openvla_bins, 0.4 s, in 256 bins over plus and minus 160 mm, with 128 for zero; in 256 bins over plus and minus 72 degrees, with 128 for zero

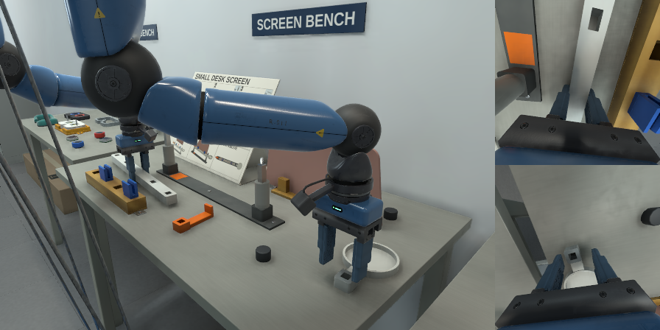R 156 161 577, 2 94 33, -65 -24 72, 53. L -322 27 1045, 2 94 33, -80 21 -56, 31. Base. Camera 387, -2 -94 -33

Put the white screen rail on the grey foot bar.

128 128 128 128 128 128 144 159 81 96 128 126 127 0 128 128 128
